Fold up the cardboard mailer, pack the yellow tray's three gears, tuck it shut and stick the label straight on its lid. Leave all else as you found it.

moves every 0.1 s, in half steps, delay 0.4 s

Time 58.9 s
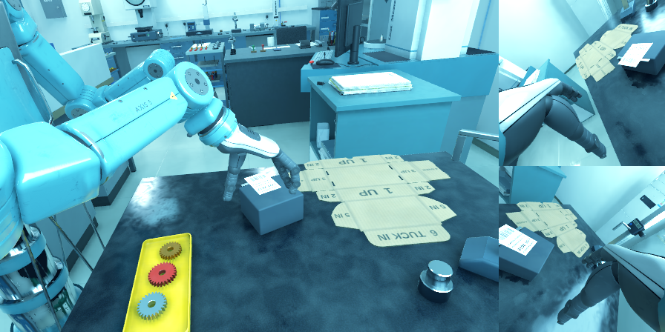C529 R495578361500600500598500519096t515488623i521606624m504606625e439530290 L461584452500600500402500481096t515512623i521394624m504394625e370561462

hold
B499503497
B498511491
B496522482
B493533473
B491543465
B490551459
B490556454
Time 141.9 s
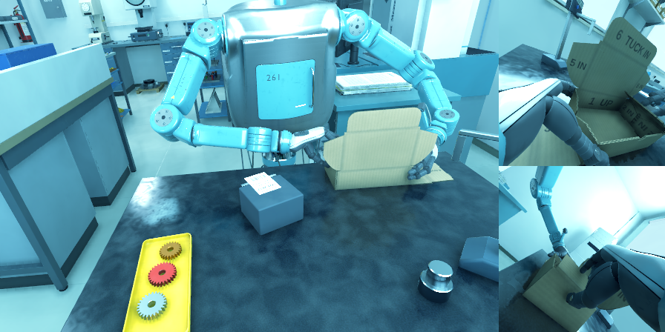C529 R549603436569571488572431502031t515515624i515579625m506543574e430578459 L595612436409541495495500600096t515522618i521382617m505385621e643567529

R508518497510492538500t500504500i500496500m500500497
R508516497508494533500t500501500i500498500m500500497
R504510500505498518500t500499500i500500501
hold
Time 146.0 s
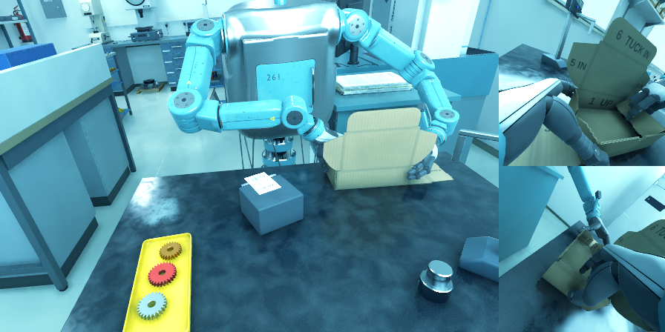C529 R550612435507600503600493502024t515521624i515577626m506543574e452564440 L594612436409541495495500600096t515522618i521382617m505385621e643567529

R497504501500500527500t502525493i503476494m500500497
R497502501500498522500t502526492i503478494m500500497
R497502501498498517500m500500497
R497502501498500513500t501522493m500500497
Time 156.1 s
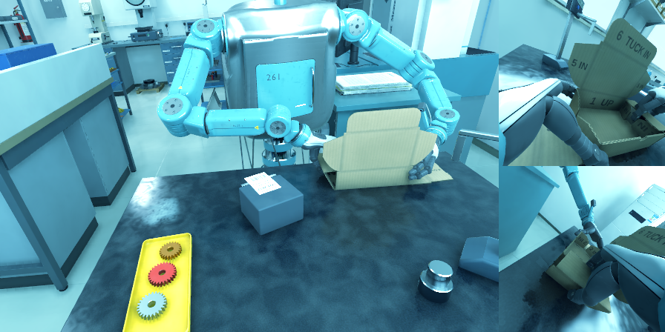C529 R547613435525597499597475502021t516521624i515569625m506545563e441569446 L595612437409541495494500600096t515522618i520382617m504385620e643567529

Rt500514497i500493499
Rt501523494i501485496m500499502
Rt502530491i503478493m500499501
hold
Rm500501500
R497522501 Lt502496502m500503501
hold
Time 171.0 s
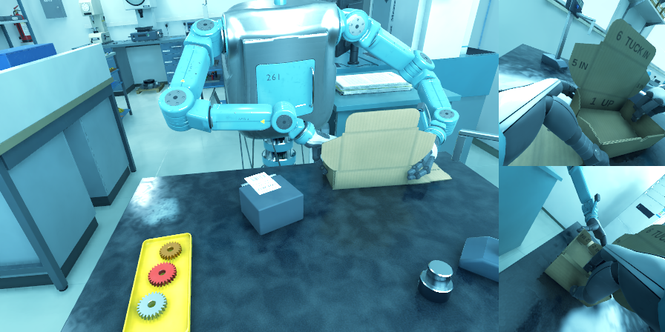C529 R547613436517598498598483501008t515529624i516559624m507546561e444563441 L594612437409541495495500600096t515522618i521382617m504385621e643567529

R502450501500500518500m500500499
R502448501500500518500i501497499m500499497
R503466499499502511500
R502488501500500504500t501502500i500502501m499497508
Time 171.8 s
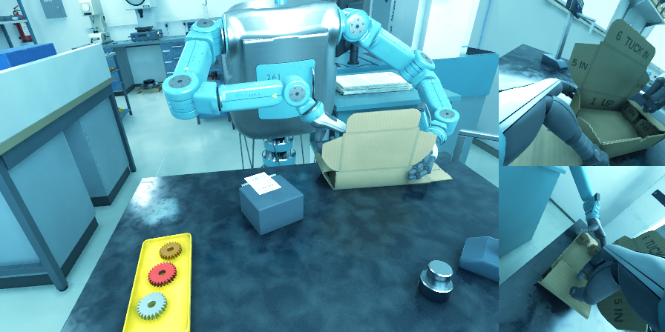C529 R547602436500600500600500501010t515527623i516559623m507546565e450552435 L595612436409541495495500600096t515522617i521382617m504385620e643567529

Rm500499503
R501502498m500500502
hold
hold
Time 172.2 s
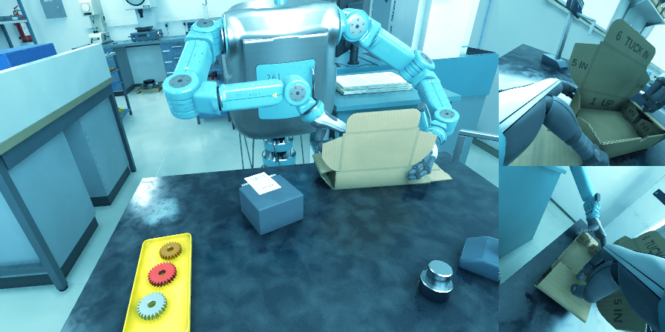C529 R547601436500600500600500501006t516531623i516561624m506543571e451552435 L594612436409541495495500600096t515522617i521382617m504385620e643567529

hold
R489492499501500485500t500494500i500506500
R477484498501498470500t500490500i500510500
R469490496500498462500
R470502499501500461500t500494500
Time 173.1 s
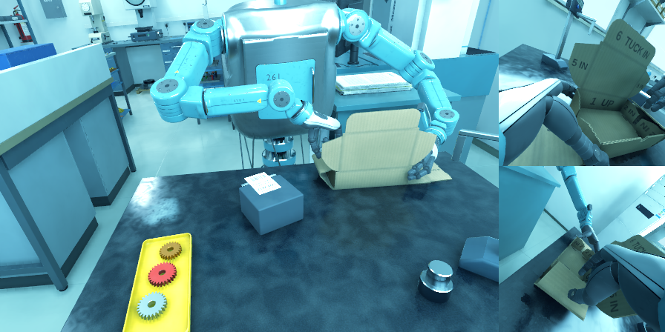C529 R543600436518598500598482502023t515520624i515574625m506543574e440555439 L594612436409541495495500600096t515522617i521382617m504385620e643567529

R505524498500500464500
R510520498500500469500
R515512501500500482500
R521502501499500497500e516500490
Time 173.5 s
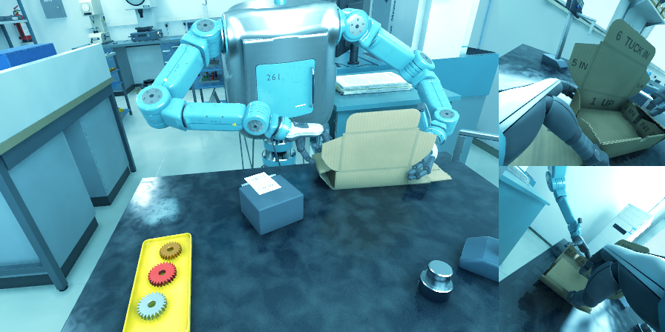C529 R539603436544590501590456502026t515518624i515575625m506543574e427562448 L594612436409541495495500600096t515522617i521382617m504385620e643567529

R526500501498500513500e522452446
R528502502499500524500e530422424
R526504501499498530500e540424431
R522506500498500532500e543456456
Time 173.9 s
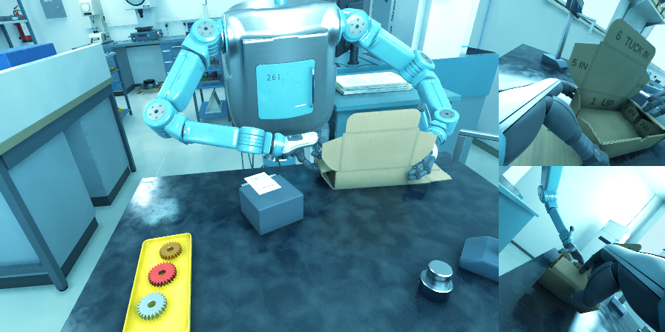C529 R542607436562578502578438501027t515518624i515576625m506543574e427574457 L594612436409541495495500600096t515522617i521382617m504385620e643567529

R518508500500502531500t500501500e540486477
R514508498500502527500
R508506497498500517500t500502500
R503504499499500506500
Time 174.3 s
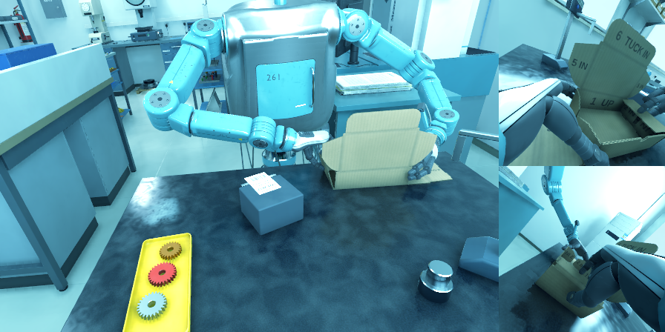C529 R546607436553585501585447501027t515517624i515576625m506543574e433561444 L595612436409541495495500600096t515522617i521382617m504385620e643567529

hold
hold
R502504501500500509500t500501500i500498500
R502508501500500518500i500495500
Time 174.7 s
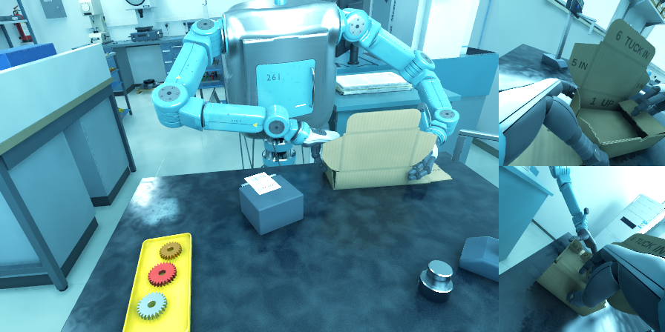C529 R549609436533594500594467502028t515517624i515576625m506543574e440559440 L595612436409541495495500600096t515522617i521382617m504385620e643567529

R504510500499500520500t500506499
R503510499499500520500t501517497i501486498m500500497
R502506501500500513500t502527493i502479494
R502502501t502526493i503479493m500500497
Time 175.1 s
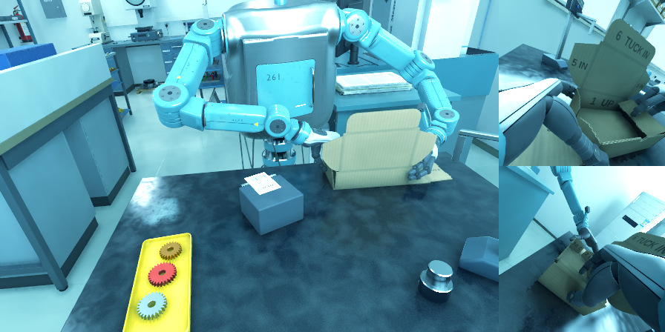C529 R549610436530595500595470502027t515518625i515576625m506543574e441559440 L595612436409541495495500600096t515522617i521382617m504385620e643567529

R502500501t502527492i502482494m500500497
Rt502527491i501491497m500500497 Lm501502501
Rt503526492i501495499m500500497
Rt502520494i500501501m500500497
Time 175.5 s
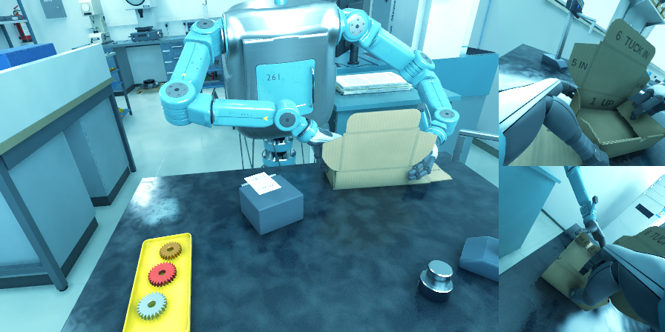C529 R549612436517599500599483501013t515525623i516563624m506544572e446557438 L595612436409541495494500600096t515522617i521382617m504385620e643567529

R504500502499500502500t503525491i501499500m500500497
R504502502500500513500i501496499m500500497
R504502500500500522500t503526490i502489496m500500497
R504502500500500527500 Lt502496501
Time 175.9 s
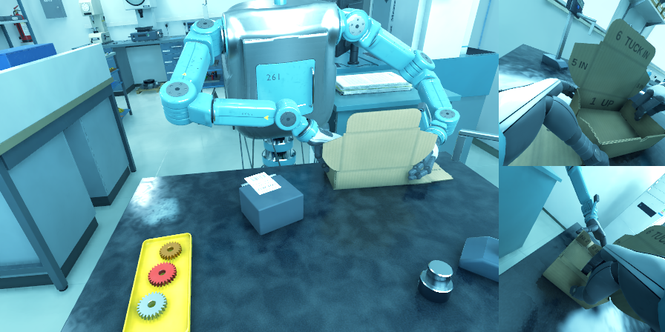C529 R549612436516599500599484502004t515529623i517552620m506546570e447557438 L595612436409541495494500600096t515522617i521382617m504385621e643567529

R504502500499500529500i501488495m500499498 Lm500502500
R504504502499500529500i500487495m500499498
R502506501499500529500i501487495 Lt501496502
R500508500499500530500 Lt501495503m500503501
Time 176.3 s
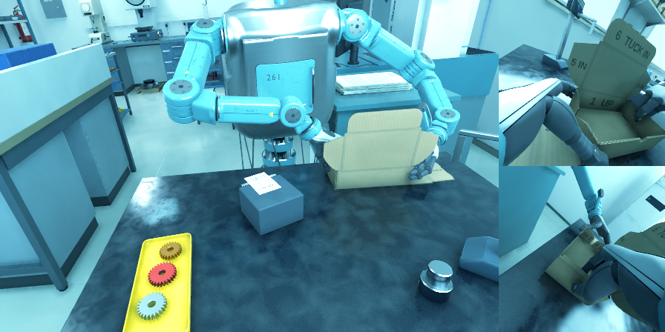C529 R548612436506600500600494502000t516535622i518554622m506547566e450555436 L595612436409541495494500600096t514522617i520381617m504385621e643567529

R498508499499500530500i502488495 Lt501494503i500504502
R497510501499500530500
R497510501499500524500
R496508500500500513500
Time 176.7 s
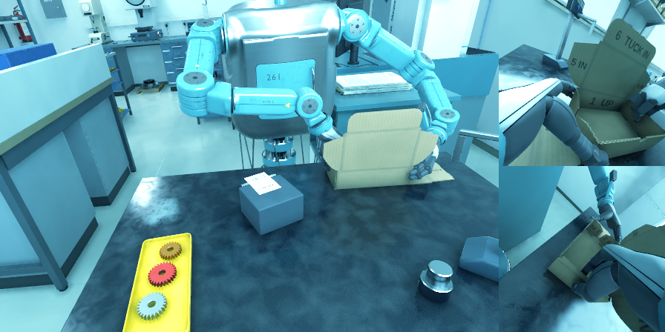C529 R548613436486599500599514501000t516535623i517553622m506546563e460550434 L595612436409541495494500600096t515522617i520381617m504384620e643567529

hold
R496508500
Lt500496502i501503501
R496508500500500500500t502514495i501494498
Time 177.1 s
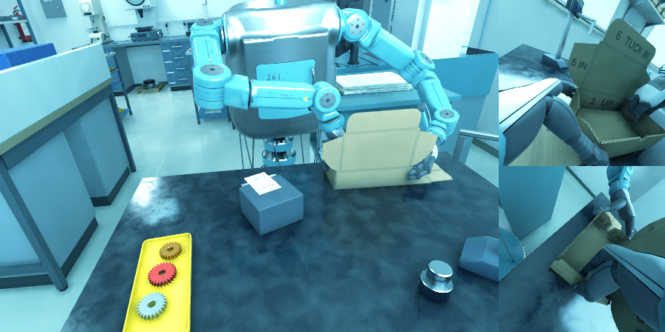C529 R548613436467594499594533501000t516534623i517553621m506545563e470547433 L595612437409541495494500600096t515521618i520381617m504385620e643567529

R493508501501500494500t500501500i500499500
R491506500501500485500t500501500i500500501 Lt501495502
R488502501501500476500t500501500i500499500e445510498 Lt501493503
R488496501501500470500i500499499 Lm499503501
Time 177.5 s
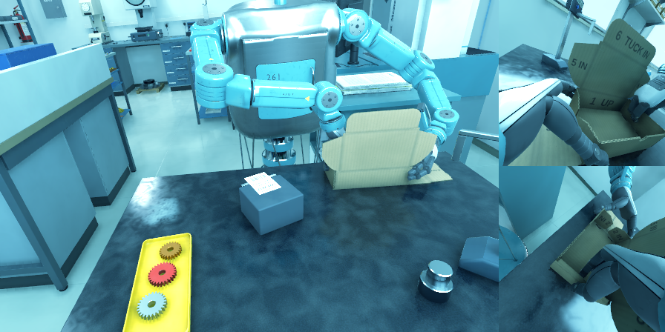C529 R547613436466594499594534501000t516535623i517553621m506545563e471547433 L594612436409541495495500600096t515521618i521382617m504385621e643567529

R489490499501500465500i500498499
R491488500501500461500 Lt500493502
R491490500501500461500t500499501i499508503m500498509
R491494500501500461500t500502500i499504502m500498510
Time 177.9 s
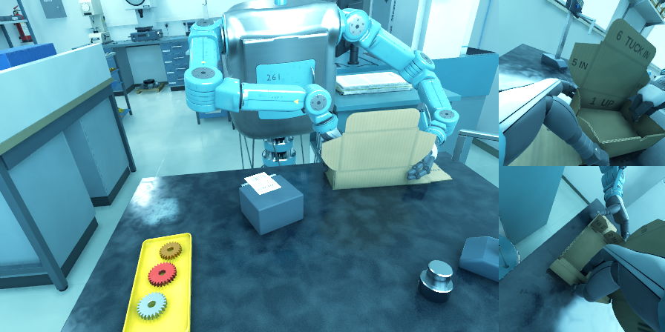C529 R547613436476597499597524501001t515533623i517555623m506545563e464548433 L594612437409541495495500600096t516521618i521382617m505385621e643567529

R491498500501500461500t500506499i500499500m500499505 Lt499495502
R491502500500500462500t500498500i500500501m500499504 Lt499497501
R493506501501500465500t500496501i500499500m500500504 Lm500503500
R496508500501500474500t500494501m500500503 Lt499497501i500502501
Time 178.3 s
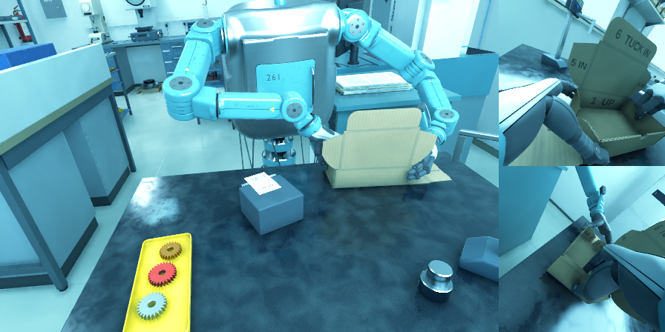C529 R546611436506600500600494501003t515534624i516561625m507544567e450553436 L594612436409541495495500600096t517519619i521382617m504385621e643567529

R496510498t500497501m500501502
R498514499499500502500t500499500 Lm500503501
R501518498499500511500i500497499 Lt500496502
R501522498501500516500m499500502
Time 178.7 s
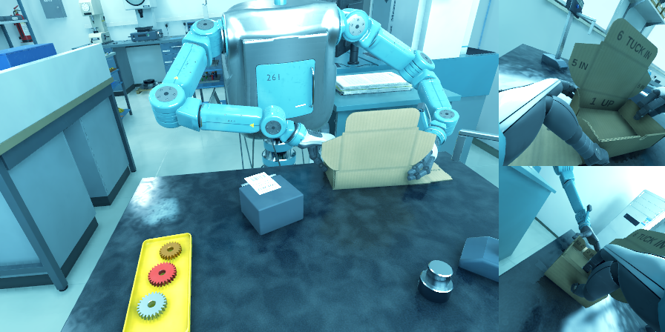C529 R546611436532595501595468501005t515533624i515564626m507543573e438560441 L594612436409541495495500600096t516520618i521383617m504385621e643567529

R500524500502500519500
R498526499501500516500m499500503
R498528499502500514500
R497530501503500512500
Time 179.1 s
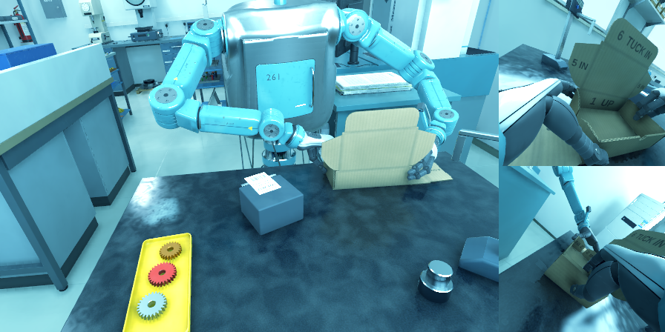C529 R546612436532595500595468502007t515531624i515563625m507544573e438561442 L594612437409541495494500600096t515520618i521382617m504385621e643567529

Rm500500506
Rm500500507
Ri500499500m500500508
hold
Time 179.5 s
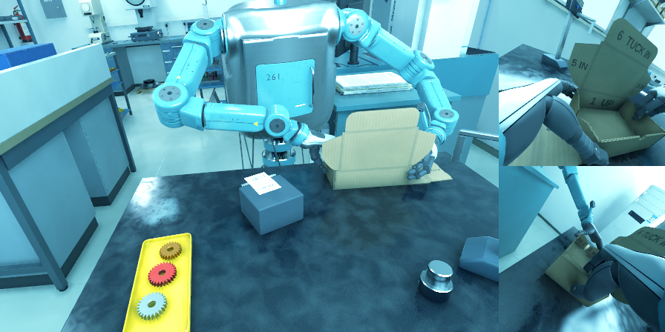C529 R546612436525597499597475502006t515531624i515562625m506544570e441559440 L594612437409541495495500600096t515520619i521382617m504385621e643567529

Rt500505500i500501500m500500506 Li500502501
R496528500503500508500m500501504
hold
R497526501504500511500t500502499i500497499m500500504
R497524501t501512496i502487496m500500503
R497522501504500511500t502522491i504478492m500499500
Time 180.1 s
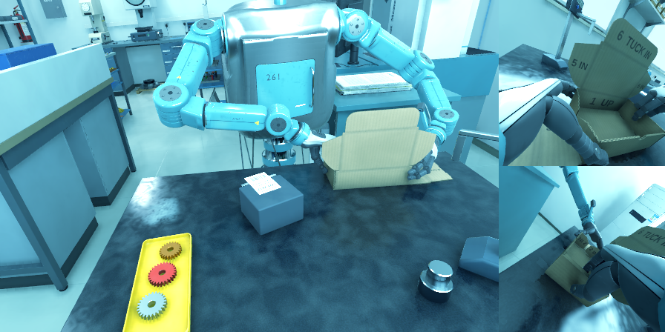C529 R546612436524597499597476502005t515533624i515563625m506543570e441559440 L594612437409541495494500600096t515520619i521382617m504385621e643567529

R497520501t503525489i505475490m500500498
R497518501502502510500m500500498
R496514500502502510500t503525489m500500497
R497514501503500508500i504479490m500500497
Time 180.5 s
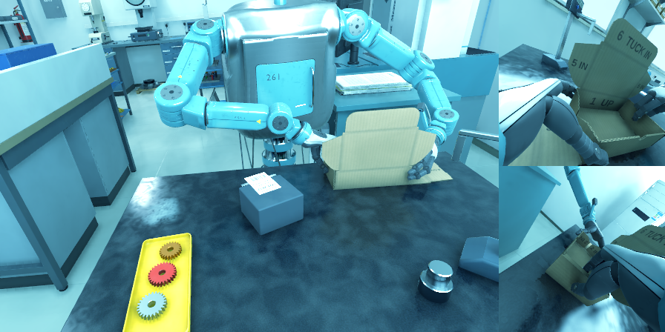C529 R546612436521598499598479502002t515535624i516561625m506544568e442559440 L594612437409541495495500600096t515520619i521382617m504385621e643567529

R497512501i504480491
R496512503502500505500
hold
hold
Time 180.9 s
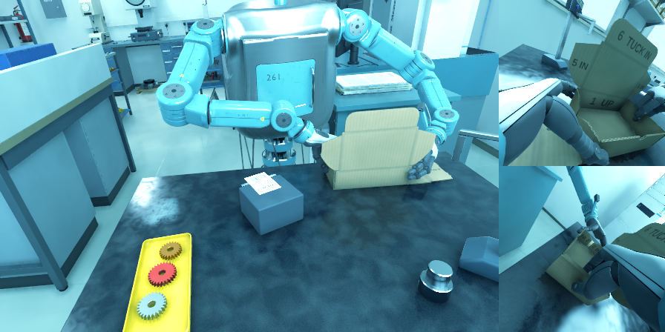C529 R546612436516599499599484501000t516536623i516557624m506545565e444558439 L594612437409541495495500600096t516520619i521382617m504385621e643567529

R496514505503500499500
R496516505502500496500
R496520505502500496500
R496522505
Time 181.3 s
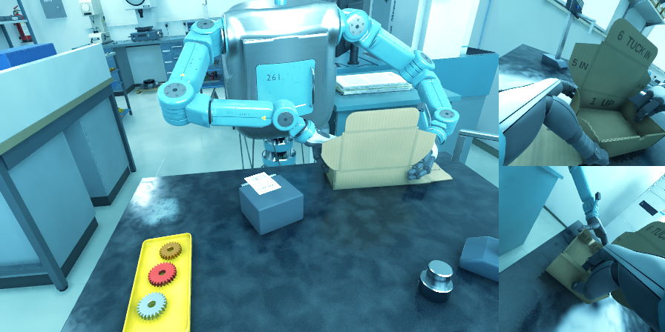C529 R546613435514599499599486501000t517537623i520555624m506546563e445557438 L594612437409541495495500600096t516520619i521383617m504385621e643567529

R496526505503500499500
R496528505
R496530505
R496534505
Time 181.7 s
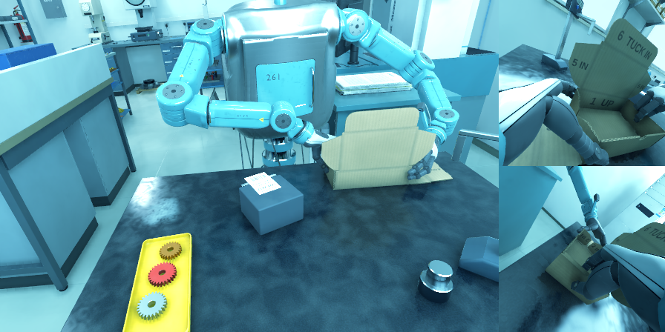C529 R546613435517598499598483501000t517537623i520555624m506546563e444558439 L594612437409541495495500600096t516520619i521383617m504385621e643567529

hold
hold
Lt500497501
hold
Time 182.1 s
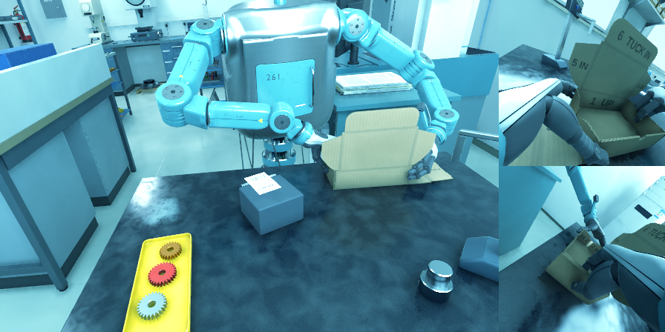C529 R546613435519598499598481501000t517537623i520555623m506546563e443559439 L594612437409541495495500600096t516520619i521382617m504385621e643567529

Rt500516494i499487494m500499500
Rt500504499i499497499m500500501
R496534505t500499500i501501500
R496536505505500504500t500499500i502501500m500500501
R496536505504500506500t500499500i501502500
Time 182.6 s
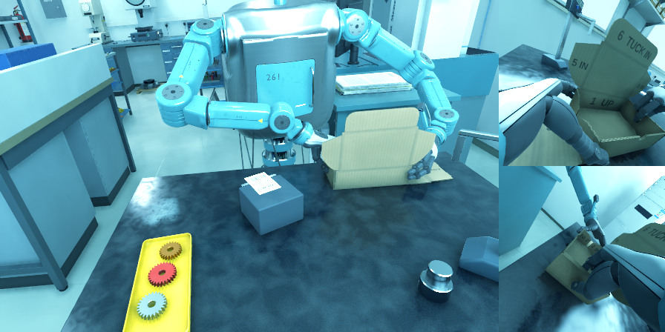C529 R546613435519598499598481501000t517537623i520555623m506547563e443559439 L594612437409541495495500600096t516520619i521382617m504385621e643567529

R494536504
Ri500501500
R493534505504500506500t500502499i500499500
Rm500499503
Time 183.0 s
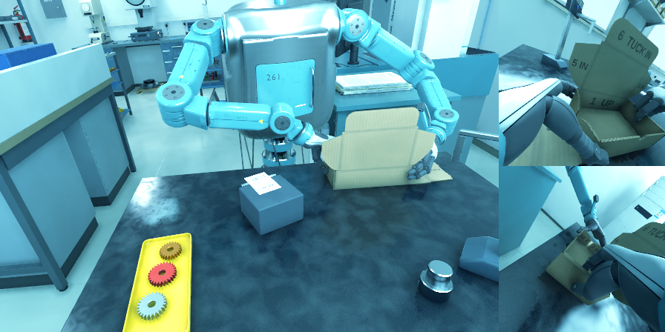C529 R547613435519598499598481501003t517534624i520556624m506547562e444559439 L594612437409541495494500600096t516520619i521383617m504385621e643567529

hold
Rt501503499m500499504
Rt501500499i501502500 Lt500498501
R491528505
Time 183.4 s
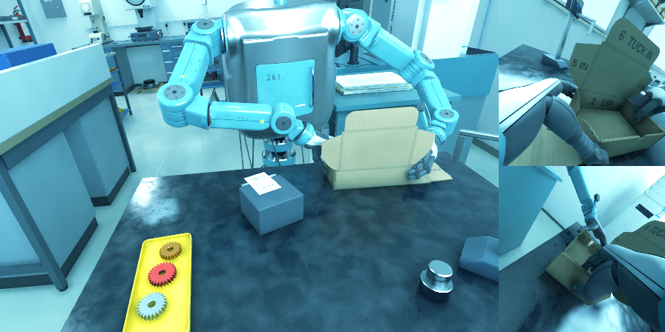C529 R547614435518598499598482502004t517533624i520557624m506547561e444559439 L594612437409541495494500600096t515520619i521383617m504385621e643567529

R491520505t500499499i500502500m500500505
R494510504503500508500e504492495
R496502505502500510500t500499500
R498494504502500510500t500499501
R501488503500500509500
R502488501
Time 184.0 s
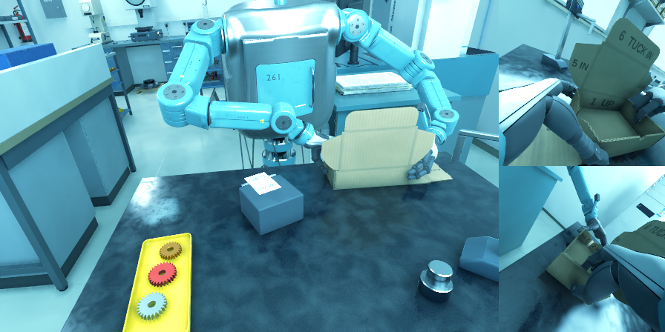C529 R546613435517599499599483502005t517532622i521558624m506547563e444559439 L594612437409541495494500600096t515520618i521383617m504386621e643567529

Rm500500498
hold
Rm500500498
R500496500t499497500i499504501m500499502
